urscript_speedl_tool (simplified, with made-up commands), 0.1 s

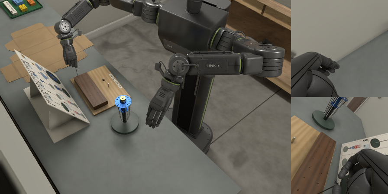R -364 1018 1090, 1 100 0, 33 0 -94, 6, tips 14 26 90, 15 52 92, 5 37 62, -9 34 55, -18 33 50. L 44 808 613, 0 100 0, 60 0 80, 81, tips 13 10 103, 18 -89 104, 3 -90 105, -11 -90 102, -24 -88 86. Base. Camera 1155, 0 76 65, 100 0 0

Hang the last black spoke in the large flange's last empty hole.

right: speedl(in_tool([0.000, 0.000, 0.000, 0.00, 0.00, 0.00]), a=5)
right: rq_move(245)
right: set_thumb([-0.001, 0.019, 0.000])
right: set_index([0.000, -0.029, 0.001])
right: set_middle([0.000, 0.000, 0.000])
right: set_ring([0.000, 0.000, 0.000])
right: set_little([0.000, 0.000, 0.000])
left: speedl(in_tool([0.000, 0.000, 0.000, 0.00, 0.00, 0.00]), a=5)
left: rq_move(0)
left: set_thumb([0.000, 0.000, 0.000])
left: set_index([0.000, 0.000, 0.000])
left: set_middle([0.000, 0.000, 0.000])
left: set_ring([0.000, 0.000, 0.000])
left: set_little([0.000, 0.000, 0.000])
set_base([0.000, 0.000, 0.00])
